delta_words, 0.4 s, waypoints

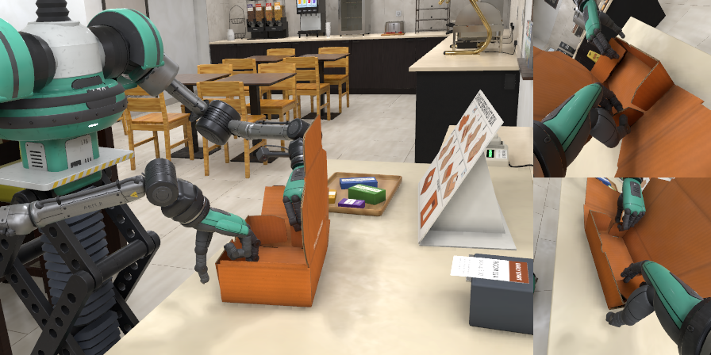R -92 439 929, 4 100 4, 83 -5 55, 76, tips 17 1 123, 22 95 126, 9 88 127, -10 40 66, -21 39 60. L 53 453 1120, 17 97 -16, 34 10 94, 0, tips 19 -36 106, 19 -50 107, 7 -45 62, -10 -43 56, -22 -42 50. Base. Camera 495, -2 28 96, 100 5 0

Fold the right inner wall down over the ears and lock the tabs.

R right 18 down 5 near 21 tipaway 2 ccw 27 tipright 1 close 3t500499500i500500500m499494500r500500499l500500500 L right 1 down 7 away 1 tipaway 0t502480487i504517487m500500500r500501500l500500500 B500500500
